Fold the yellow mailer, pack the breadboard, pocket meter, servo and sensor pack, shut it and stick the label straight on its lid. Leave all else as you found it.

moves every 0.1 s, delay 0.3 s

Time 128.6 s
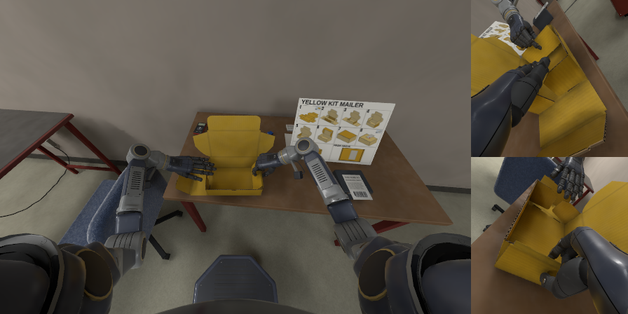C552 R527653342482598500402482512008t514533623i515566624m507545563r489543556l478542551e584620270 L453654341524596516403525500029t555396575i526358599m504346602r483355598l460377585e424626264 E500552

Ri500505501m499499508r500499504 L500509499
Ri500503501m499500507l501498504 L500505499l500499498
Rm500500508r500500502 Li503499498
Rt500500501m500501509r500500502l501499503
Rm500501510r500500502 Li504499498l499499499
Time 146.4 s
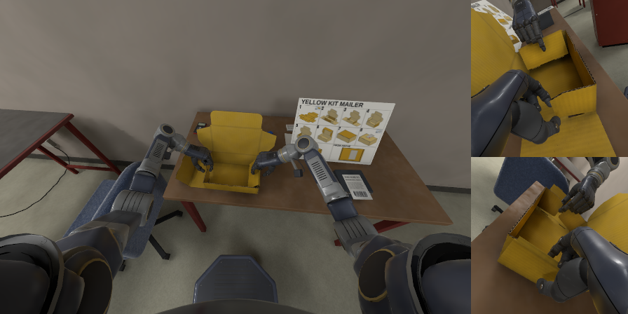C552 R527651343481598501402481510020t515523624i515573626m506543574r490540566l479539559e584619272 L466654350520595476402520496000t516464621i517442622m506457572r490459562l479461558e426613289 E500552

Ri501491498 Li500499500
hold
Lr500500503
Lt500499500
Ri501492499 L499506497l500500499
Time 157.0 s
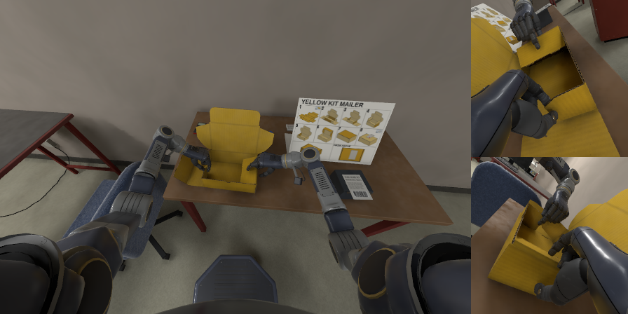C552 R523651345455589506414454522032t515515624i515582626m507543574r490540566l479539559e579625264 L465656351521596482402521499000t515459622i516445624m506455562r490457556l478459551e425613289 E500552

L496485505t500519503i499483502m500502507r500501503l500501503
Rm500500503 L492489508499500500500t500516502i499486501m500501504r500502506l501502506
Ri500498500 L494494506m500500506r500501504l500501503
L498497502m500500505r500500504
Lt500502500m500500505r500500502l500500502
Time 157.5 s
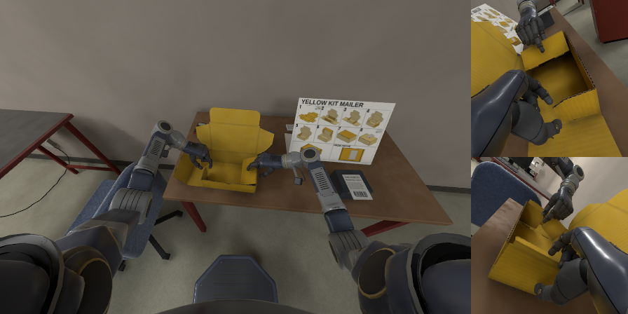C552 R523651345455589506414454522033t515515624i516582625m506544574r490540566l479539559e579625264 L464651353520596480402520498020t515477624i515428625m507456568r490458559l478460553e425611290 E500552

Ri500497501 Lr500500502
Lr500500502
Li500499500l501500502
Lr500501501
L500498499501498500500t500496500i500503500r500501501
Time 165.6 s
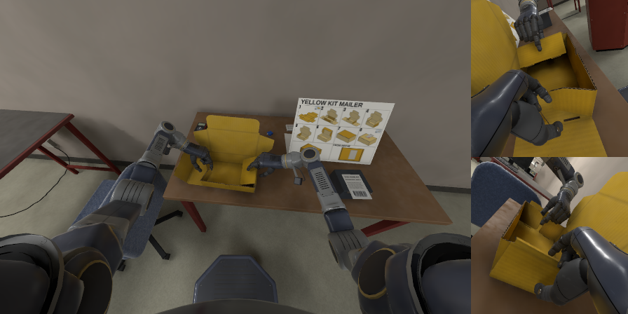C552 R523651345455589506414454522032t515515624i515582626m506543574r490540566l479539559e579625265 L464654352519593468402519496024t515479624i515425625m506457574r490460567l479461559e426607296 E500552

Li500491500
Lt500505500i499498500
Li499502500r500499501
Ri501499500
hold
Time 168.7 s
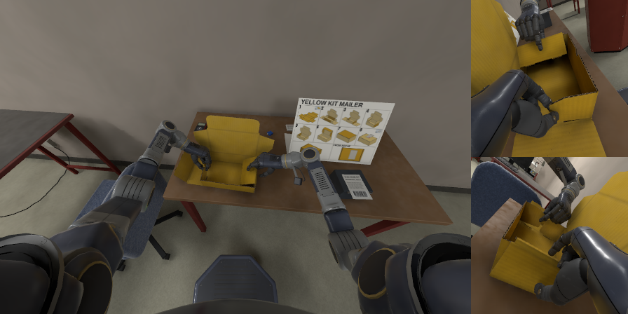C552 R522651345455589506414454522032t515515624i515582625m507544574r490540566l479539559e579625265 L464653352518592465402518496000t516460623i517449623m506457569r490460559l479460555e427605297 E500552

Lt504470484i506529482m500499497r500499498l500499498
Rm499500501
hold
hold
hold
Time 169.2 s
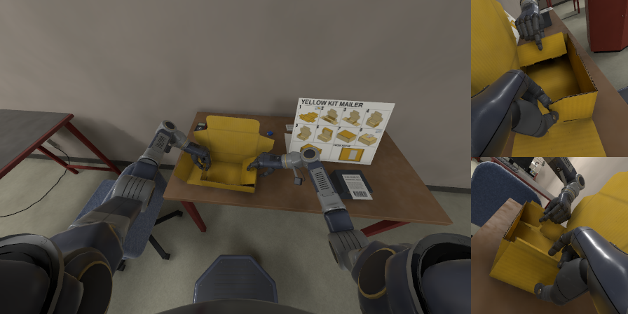C552 R523651345455589506414454522032t515515624i515582625m506543574r490540566l479539559e579625265 L464654352518592465402518496000t516460623i517449624m507456564r490458557l479459552e427605297 E500552

hold
hold
Ri500500501
Ri499500501m500500502
hold
Ri500499500
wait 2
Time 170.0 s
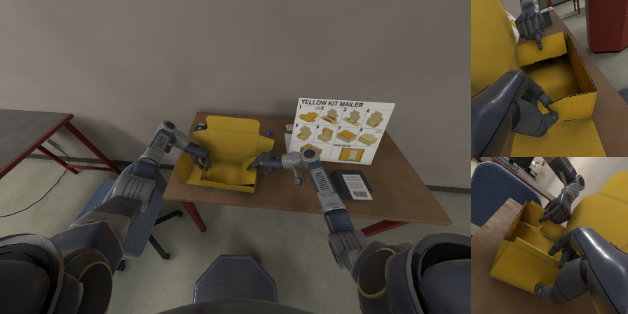C552 R523651345455589506414454522032t515515624i515582626m506543574r490540566l479539559e579625264 L464654352518591464402518495000t516460623i517448624m507455563r490458556l479459551e427604297 E500552

L500506497497500496500
L501506496497500492500
Ri500498499 L501507496496500490500
Rm501501502 L501507496496500491500
L501508496499500494500
L501508496501500497500
L500508497501500499500
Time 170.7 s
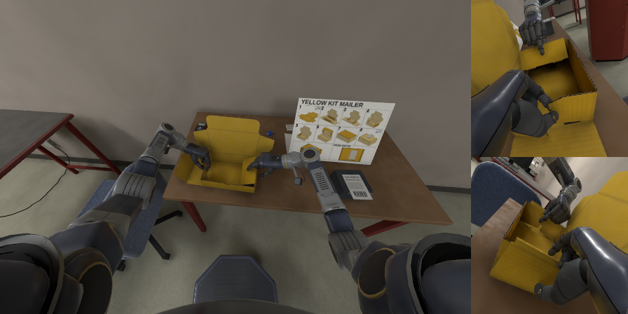C552 R523651345455589506414454522032t515515624i515582626m506543574r490540566l479539559e579625265 L465654352527589463404527495000t516460623i517448624m507455563r490458556l479459551e429602299 E500552

L500508497501500500500
L500509497502500500500
Rm499500502 L500508497502500500500t504472485i506531481r499499501
L500508497
Ri500499501
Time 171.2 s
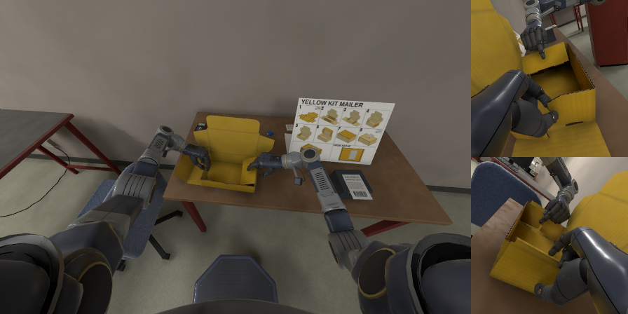C552 R523651345455589506414454522032t515515624i515581625m507544574r490540566l479539559e579625265 L465654352532589467406534498000t516459622i517448624m507455563r490458555l478458551e428604298 E500552

hold
Rm500499502
hold
Ri501500500 L500507497498500500500
L500508497500500499500
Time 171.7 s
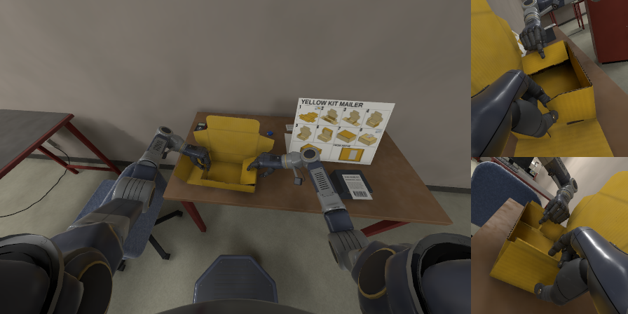C552 R523651345455589506414454522032t515515624i515581626m506544574r490540566l479539559e579625265 L465655352533590471406534499000t516459622i517448624m507455563r490457555l478458551e428606297 E500552

L500509497502500499500
Rm500500501 L501509497503500499500
L501509498503500498500
Ri499500499 L500509498503500498500
L500509498502499499500
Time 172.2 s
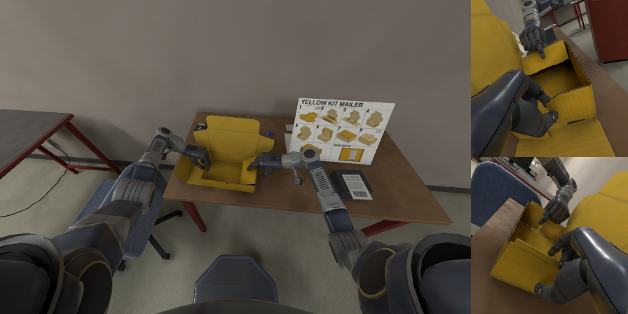C552 R523651345455589506414454522032t515515624i516581626m506543574r490540566l479539559e579625265 L465655352534590473406535500000t516459622i517447624m507455563r490457555l478458551e427607296 E500552

hold
L501508498499500500500
Lt505473486i507532480
hold
R498502501499500499500t500503500i500495500m500500501 L500507498
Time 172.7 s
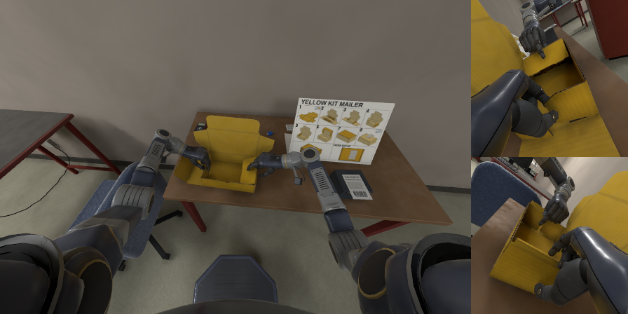C552 R523651345455589506414455522032t515515624i515582625m506543574r490540566l479539559e579625265 L466656353536591480407537502000t516459622i517447624m507455563r490456555l478458551e427609293 E500552

R495499504499501495500
R493497506499502491500t500504500i500500501m500501501
R495502504498501489500t500503500
R497507500498501490500t500503500
R499511498t500503500m500500501
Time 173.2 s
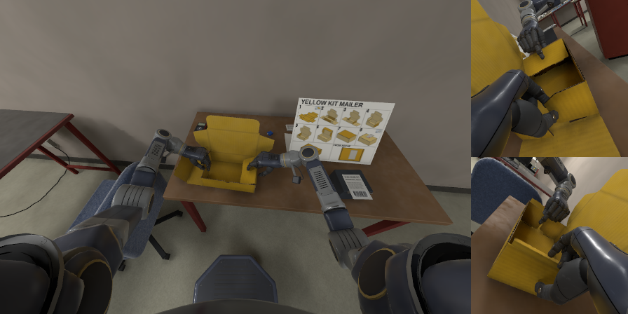C552 R522651346459591506412459523028t515517624i515578625m506543574r490540566l479539559e579624266 L466656353536591480407537503000t516459622i517448624m507455563r490456555l478458551e427609293 E500552

R498514497t500505499i501492499m500499501r500500499
R497516497t500507499i501490499m500499501r500500498l500500498
R495517497t499494501i500499500m500500503r500499500l501500500
R494518498m500500505r500500501
R493517497498499500500t500494500m500499507l500500501
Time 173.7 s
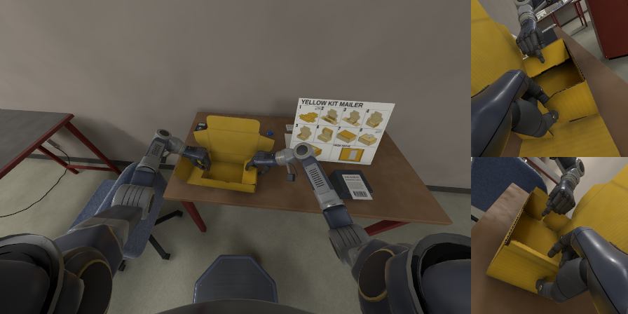C552 R521652347469595506408469525024t515521624i515576625m506545569r490540566l478539559e580623268 L466656353536591480407537503000t516459622i517448624m507455563r490456555l478458551e427609293 E500552

R495516497i500501500m500498508
R499513497498499499500t501501500i500494500m500497508
R503506497497500497500t501502500i500494500m500498504
R506501496497500495500i500490500e507496502
R508499496497500492500t500503500i500494500
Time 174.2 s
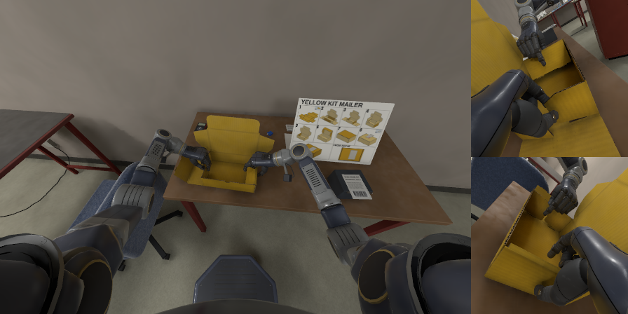C552 R519654348470595506408470524033t514513624i515577626m506545573r490541561l478539559e579623269 L466656353536591480407537503000t516459622i517448624m507455563r490456555l478458551e427609294 E500552

R508499497497500491500t500512499i501490498m500499498r500500501l501500499 L501507497
R506500498t500509499i501493498m500499497r500500498l501500498 Lt504471484i507530481
R505501498t501508499i501492498
R504501499500500500500t501506499i501493498m500499497
Rt501507499i501492498l500500499
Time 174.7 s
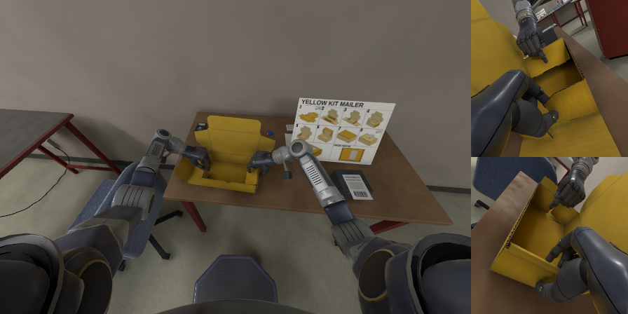C552 R522653346483598502405483525019t515522624i515567625m506545574r490540565l479539559e582621270 L466656353536591481407537503000t517459622i517448624m507455563r490457556l478458551e427609293 E500552

Rt501508498i501492498r500501499
Rt501510498i501491498m500499498l500501499
R503501499t501511498i501491498
Rt501512498i501490498r500500499l500500499
Rt501514497i501490497m500499498
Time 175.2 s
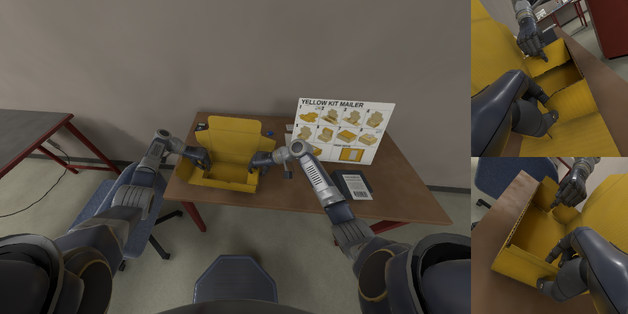C552 R522653345483599502405483525015t515524624i516563624m506546573r490541562l479539557e583621270 L466656353536591481407537503000t516459622i517447624m507455563r490457556l478458551e427610292 E500552

Rt501516496i501489496r500500499l500500499
Rt502517496i502488496
Rt502518495i502488496m500499498r500501499
Rt502519495l501500499
Rt503520494i502490496m500499498r500500499
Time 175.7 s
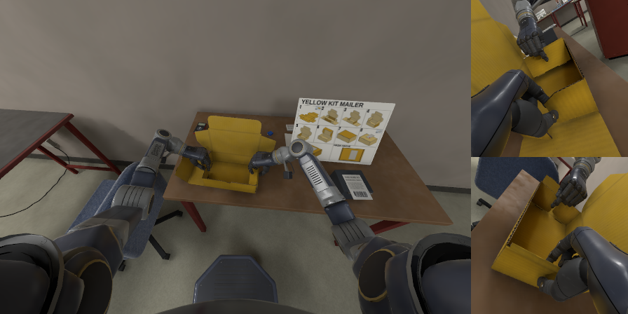C552 R523653345484599502405484525011t515526624i516558624m506547573r490541561l478540556e583621270 L466656353536591481407537503000t516459622i517447624m507455563r490457556l478458551e427610292 E500552

Rt503521494i502490496
Rt503522493i502489496m500499497l500501499
Rt503522493i502489496r499501499
Rt503523492i501489495
Rt503524492i501489495l500500499
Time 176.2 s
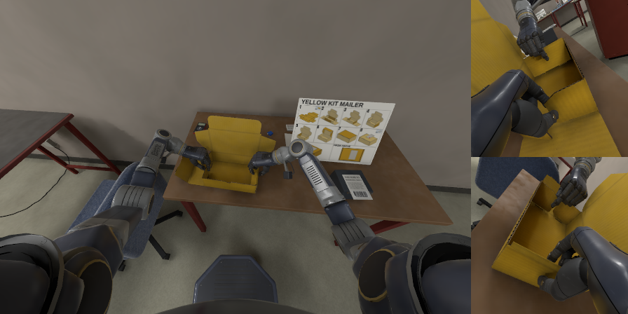C552 R523653345484599502404484525008t515528624i517554623m506548573r490541560l479540554e583621270 L466656353536591481407537503000t516459622i517447624m507455563r490457556l478458551e427610292 E500552

Rt504525491i502488495m500498497r500500499
R502500500t504526490i502487494 L501507497
R503500499500501500500t504527490r500500499 L502507497
R503499499500501499500t504528489i503486493m500498496 L503507496
R503499499499501499500i503485492l500500499 L503507496
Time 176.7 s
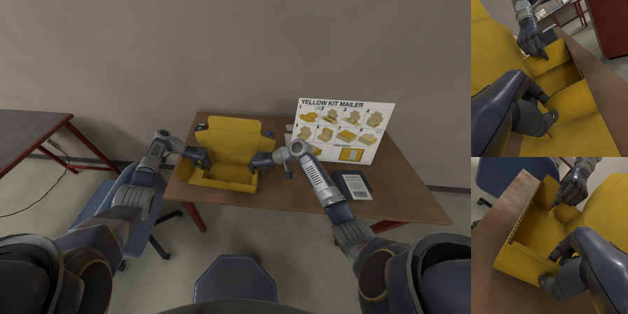C552 R523653345484599502404484525007t515529623i517553623m506549573r490542559l478541553e583621270 L466656353536591481407537503000t516459622i517447624m507455563r490457556l478458551e427610292 E500552

R504499499t505529488i503484492r500501499 L503507496
R504499499500500500500i501482491m500498497 L503507496
R504499499500500500500t505530486i501482490l501501499 L503507496
R503499500500501500500t505531486i503481490r500500499
Rt505532485i503481489m501498497
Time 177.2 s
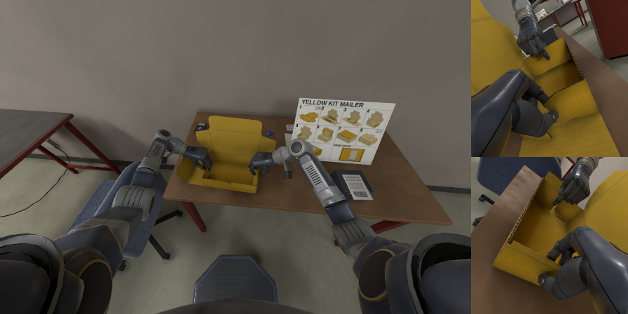C552 R524653345488599502404488525006t516530623i519552623m506550572r490542558l478541552e583621271 L467656352536591481407537503000t516458622i517447624m507455563r490457556l478458551e427610292 E500552

Ri504480489
Rt506532485
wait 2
R503499499501501507500
R504499498502502512500 L502507497
R504499498502502510500
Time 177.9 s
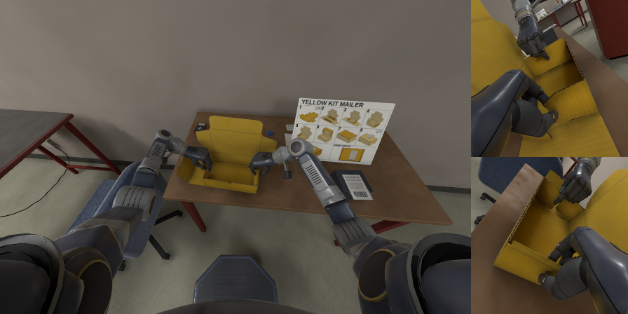C552 R524653345489599501404489525005t516531623i517552622m506551571r490543557l479542551e583620271 L467656352536591481407537503000t516458622i517447624m507455563r490457556l478458551e427610292 E500552

R504500499501501504500i504482490m500497496r500501499l500500499 L502507497
R502501500499501496500 L502507497t504472485i507531481
R501501500499501492500 L503507497
R502500500500501500500
R504499500501501510500 L503507497
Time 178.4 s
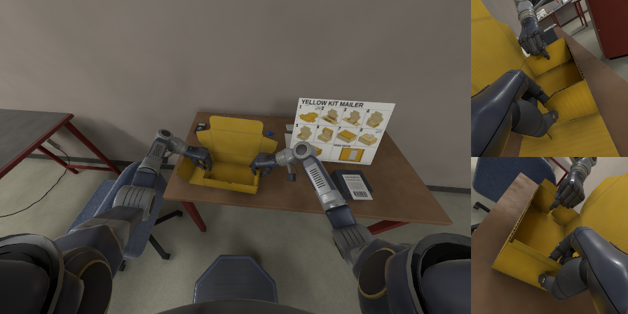C552 R524653344480598503405480526006t515530623i517552622m506552572r490543557l478542551e582622268 L468656353536591481407537503000t516458622i517447624m507455563r490457556l478458551e428610292 E500552

R504499500502501510500
hold
hold
R502500500500501502500i504482491
R502501500499501498500t507532485
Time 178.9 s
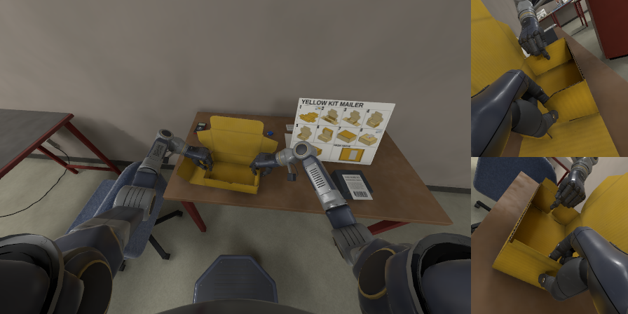C552 R525653344480598503405480526006t515531623i517552622m506552572r490543556l478542550e582622267 L468656353536591481407537503000t516458622i517447624m507455563r490457556l479458551e428610292 E500552

R501503500498501494500t507533485
R501505500499501493500t507533484
R501507500499501494500
R501509500499500496500
R502511500499500497500
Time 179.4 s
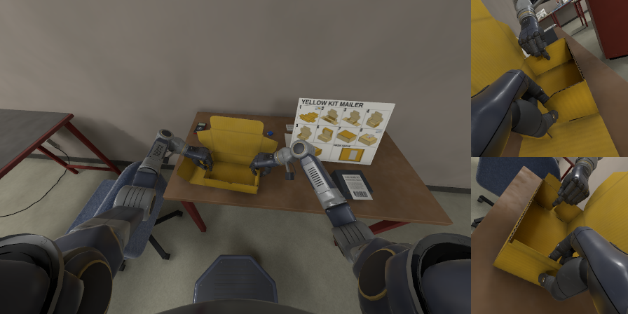C552 R525654344488599502404488526005t516531623i517551622m506552571r490543556l478542550e583622269 L468656353536591481407537503000t516458622i517447624m507455563r490457556l479458551e428610292 E500552

R502511499499501498500
Rt503528488i505479487
hold
hold
R502510499
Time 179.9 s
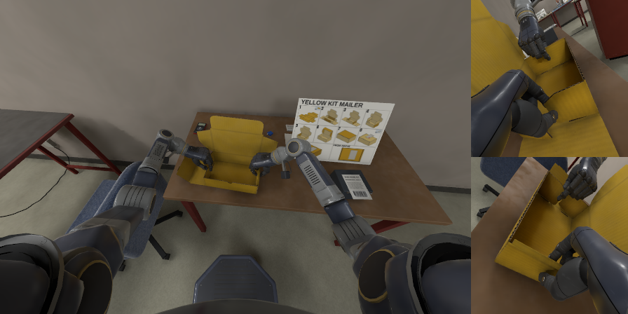C552 R525654345496600501404496526003t516533622i517550622m506552569r490543556l478542550e583620272 L469656353536591481407537503000t516458622i517447624m507455563r490457556l478458551e428610293 E500552

hold
R502510499499500502500
R502508499500501507500
R502507498501502512500
R502508498502501514500
R502511498502500513500
R502513498500501507500e498505490
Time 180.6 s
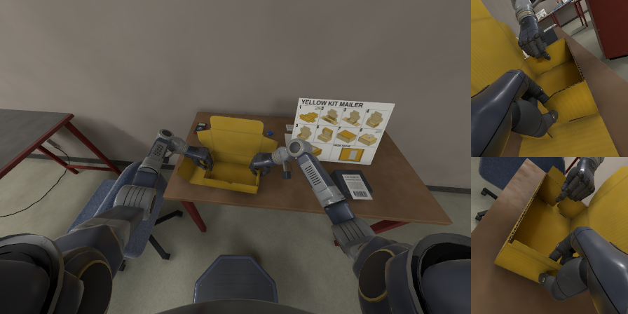C552 R525654345491600502404491527004t515532622i517549621m506552569r490543556l478542550e583621271 L469656353536591481407537503000t516458622i517447624m507455563r490457556l479458551e428610293 E500552

R501515498499501501500
R500517499498500494500
R499518499496500489500
R499517499496501489500
R500516498497501491500
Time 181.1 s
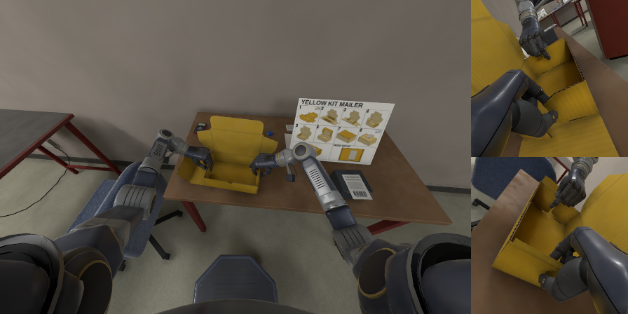C552 R525654345483598504405482527005t515531622i518549621m506554570r490543556l478542550e583623268 L469656353536591481407537503000t515458622i517447624m507455563r490457556l478458551e428610293 E500552

R501515498498500495500
R501515498498500499500
hold
hold
L501507498499500500500
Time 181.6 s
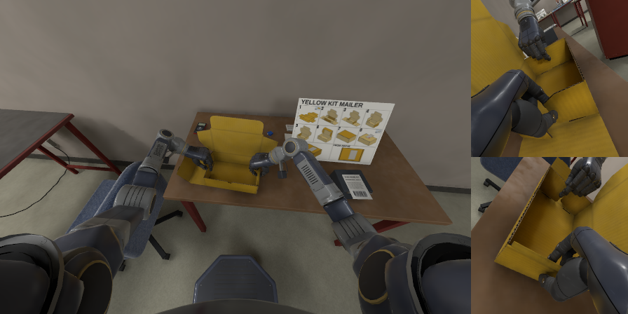C552 R525655345501600501404500527003t515531622i518548620m506550567r490543556l478542550e583619274 L469656353536591481407537503000t515458622i517447624m507455563r490457556l478458551e428610293 E500552

R502514498 L501507498500500500500
R503514497500500505500 L501507499501500500500
R505514497500500510500 L502507499501500500500
R505514497500500512500 L502507500502500500500
R505515497500500510500 L502507500502500500500
R504516498499500502500
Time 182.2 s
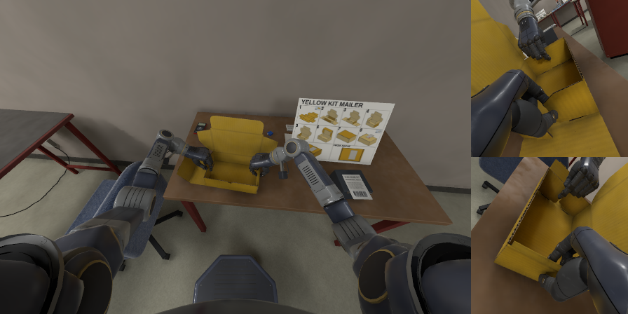C552 R525655345496600502404496528003t515531622i518548620m506551568r490544556l478542550e583620273 L469656353537592483407538504000t516458622i517447624m507455563r490457556l478458551e428611293 E500552

R502517498497501496500
R502517498497501497500
hold
L502506500500500500500
hold
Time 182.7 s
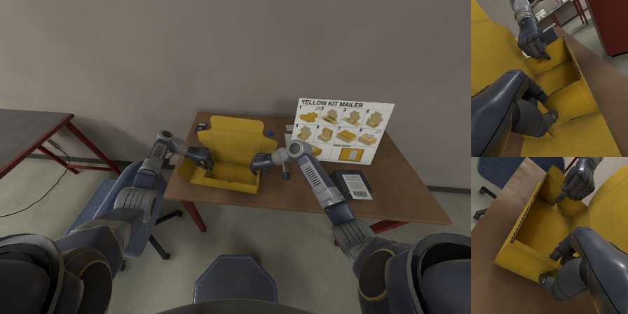C552 R525655345494600503404493527004t515531622i518548620m506552568r490544555l478542550e583621271 L469657354537592485408538505000t516458622i517447624m507455563r490457556l478458551e428611292 E500552

hold
R502515498492500502500
R502514499487500503500
R502514500485501504500
R503516501484501504500
R503517502483501504500t506532487i503483490
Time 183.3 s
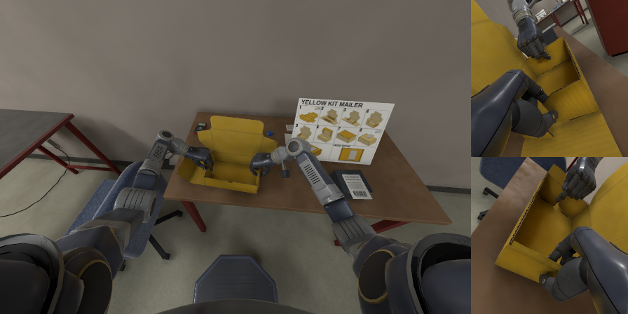C552 R525655345494600497404495527004t514530622i518548620m506551568r490544555l478542550e583620273 L469657354537592486408538505000t516458622i517447624m507455563r490457556l478459551e428611292 E500552

R504519503483502503500m500499499
R504519502487502503500i503484490
R505519501m500499498
hold
Lt505473486i507531480
